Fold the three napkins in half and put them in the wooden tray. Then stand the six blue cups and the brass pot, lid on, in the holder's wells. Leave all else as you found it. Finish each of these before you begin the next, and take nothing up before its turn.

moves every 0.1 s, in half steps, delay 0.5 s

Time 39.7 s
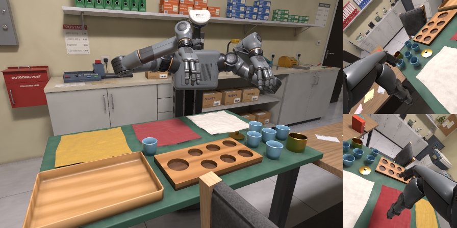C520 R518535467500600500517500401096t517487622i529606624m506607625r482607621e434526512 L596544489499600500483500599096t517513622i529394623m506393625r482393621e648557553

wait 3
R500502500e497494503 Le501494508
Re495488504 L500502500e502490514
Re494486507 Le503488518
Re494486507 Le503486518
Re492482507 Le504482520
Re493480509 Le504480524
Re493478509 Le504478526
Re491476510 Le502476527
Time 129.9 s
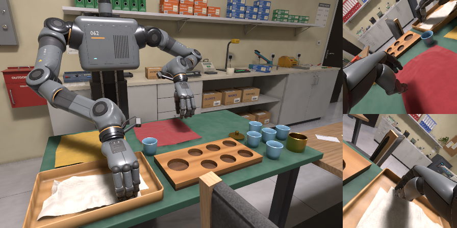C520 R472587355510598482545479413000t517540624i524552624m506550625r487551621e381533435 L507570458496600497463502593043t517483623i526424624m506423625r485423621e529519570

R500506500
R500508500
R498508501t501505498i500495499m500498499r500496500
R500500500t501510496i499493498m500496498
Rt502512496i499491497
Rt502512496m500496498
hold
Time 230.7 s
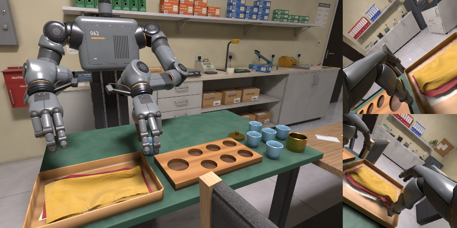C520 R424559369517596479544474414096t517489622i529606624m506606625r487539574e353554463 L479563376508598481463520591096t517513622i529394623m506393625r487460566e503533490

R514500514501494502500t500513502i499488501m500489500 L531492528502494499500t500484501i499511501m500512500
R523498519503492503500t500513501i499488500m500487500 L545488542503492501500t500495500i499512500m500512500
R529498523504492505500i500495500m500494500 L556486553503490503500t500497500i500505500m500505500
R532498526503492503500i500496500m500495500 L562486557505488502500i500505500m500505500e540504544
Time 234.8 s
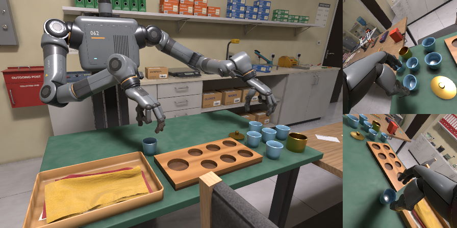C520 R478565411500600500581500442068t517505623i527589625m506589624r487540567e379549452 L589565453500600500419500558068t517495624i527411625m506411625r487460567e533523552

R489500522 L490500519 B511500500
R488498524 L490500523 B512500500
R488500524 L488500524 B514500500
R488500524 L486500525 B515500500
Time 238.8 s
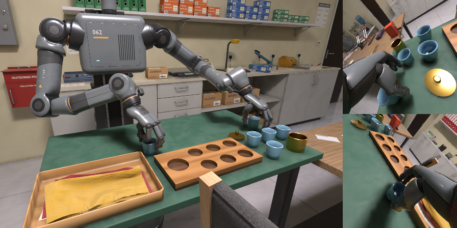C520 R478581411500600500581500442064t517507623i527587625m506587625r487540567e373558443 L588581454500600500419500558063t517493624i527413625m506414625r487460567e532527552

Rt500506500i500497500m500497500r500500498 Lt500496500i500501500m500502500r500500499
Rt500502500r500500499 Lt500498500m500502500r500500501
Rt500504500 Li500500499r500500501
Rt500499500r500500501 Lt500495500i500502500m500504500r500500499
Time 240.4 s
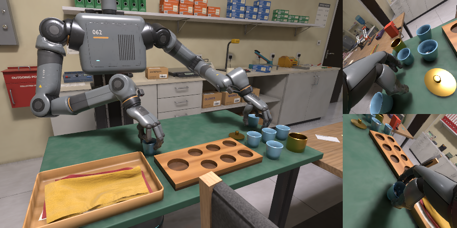C520 R478581411500600500581500442052t517513624i527581625m506582625r487540567e373558443 L588581454500600499419500558051t517486624i527417625m506420625r487460567e532527552

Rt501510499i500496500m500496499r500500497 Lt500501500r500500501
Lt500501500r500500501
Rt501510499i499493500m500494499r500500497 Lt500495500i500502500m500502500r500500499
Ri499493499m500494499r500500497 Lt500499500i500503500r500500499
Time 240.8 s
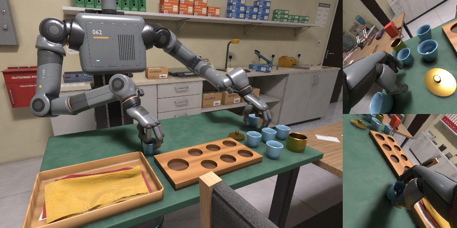C520 R478581411500600500581500442048t517515624i526579625m506579625r487540566e373558443 L588581454500600499419500558044t517482623i527421624m506423624r487460567e532527552

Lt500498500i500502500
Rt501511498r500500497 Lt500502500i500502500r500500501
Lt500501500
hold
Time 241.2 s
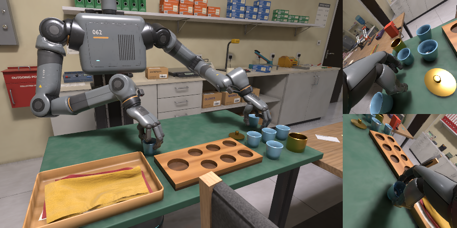C520 R478581411500600500581500442045t517517624i526579625m506579624r487540563e373558443 L588581454500600499419500558042t517482623i526422625m506423625r487460567e532527552

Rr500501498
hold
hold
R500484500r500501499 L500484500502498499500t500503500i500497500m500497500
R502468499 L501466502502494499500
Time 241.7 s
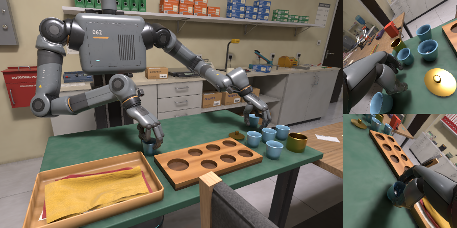C520 R478581411500600500581500442045t517517623i526578625m506578624r487540559e373558443 L588581454500600499419500558040t517481623i526425625m506425624r487460567e532527552

R506458500 L499456503500490500500
R508458499 L500458504501486502500t500503500i500498500m500498500e509486501
R516470498 L504468509501480502500t500508500i501493500m500493500
R528482495 L506482515500476500500t500511500i501489500m500489500
R542490491 L509490522500472500500
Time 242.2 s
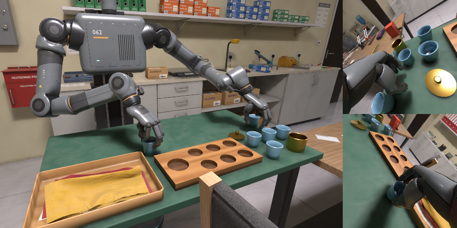C520 R478578411500600500581500442045t517517623i526578625m506578624r487542557e374558442 L588577454501600500418500557043t517483623i526423625m506423624r487460567e532526552

R554490489e550488475 L510492529500470500500
R563492489e549476456 L510494535500468500500
R566494488500500500500e547464440 L513496538502466499500t500501500
R568496487e545456436 L513496538502464499500
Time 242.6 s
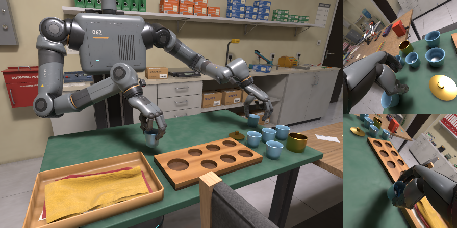C520 R482571411500600500581500442045t517517623i526578625m506578624r487542557e380557439 L588570456500600500410500544057t517490623i527416625m506416625r487460567e533525552

R568496487e547452440 L511496539500464500500
R562498488e543450448 L511498539500466500500
R556500490e541450453 L511500537500466500500
R549508493e536458466 L509506533502468499500
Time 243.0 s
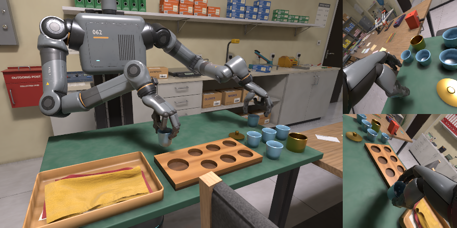C520 R495570408500600500581500442045t517517623i526578625m506578624r487542557e391552430 L591569463500600500402500521067t517495623i527411625m506411624r487460567e531527553

R540516492e531476487 L509514527502472499500
R530516494e524490501 L506516521500478500500
R519514499 L505512517500484500500
R509508501 L502506510
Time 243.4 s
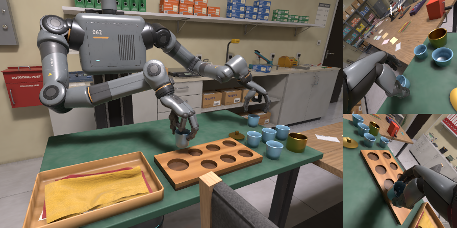C520 R509570405499600500581501442045t517517623i526578625m506578624r487542557e401541418 L594569472500600500400500494068t516495623i527411625m506411624r487460567e529529553

R503502501 L499502503
hold
hold
hold
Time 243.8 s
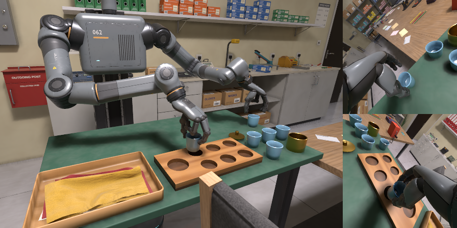C520 R516573404500600500581501442045t517517623i526578625m506578624r487542557e407537417 L595572477500600500403500476068t516495623i527411625m506411624r487460567e528531552

R500500500 L500502500
R500502500 L499504498
L499506498500498500500
R503504501 L501508497
R503506501 L501510497
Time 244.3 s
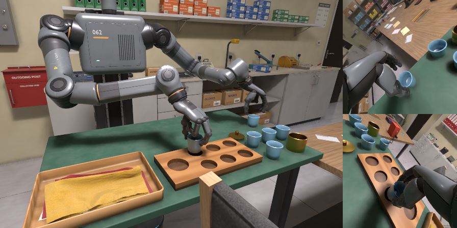C520 R517573404500600500581500442045t517517623i526578625m506578624r487542557e407537417 L595572477500600500403500476068t516495623i527411625m506411624r487460567e528531552

R502504499 L499510498499500498500
R500504500 L500510500
R498504501 L498510501
R498506501 L498510501
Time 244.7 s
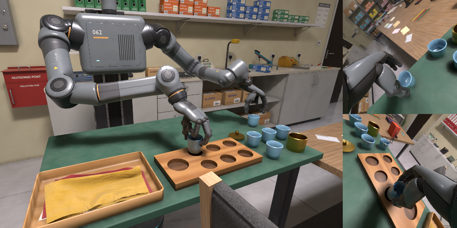C520 R517574404500600500581500442045t517517623i526578625m506578624r487542557e407537417 L595574477500600501403500475068t516495623i527411625m506411624r487460567e528532551

R499506498 L500510500
R500506500 L500512500
R500504500 L500510500
R500504500 L500510500
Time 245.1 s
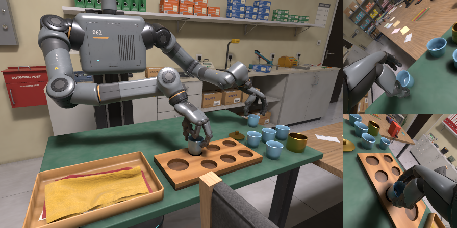C520 R517575404500600500581500442045t517517623i526578625m506578624r487542557e407538418 L595576477500600500403500475068t516495623i527411625m506411624r487460567e527532551

R500504500 L500510500
R500506500 L500510500
R500506500 L500510500
R500506500 L500508500
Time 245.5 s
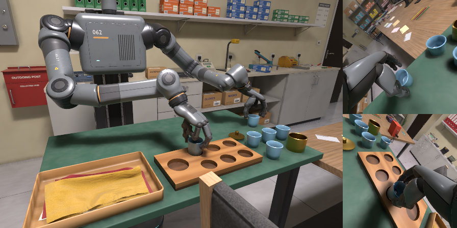C520 R517577404500600500581500442045t517517623i526578625m506578624r487542557e407538418 L595578477500600500403500475068t516495623i527411625m506411624r487460567e527533551

R498506501
R498506501
R500504500
R500504500
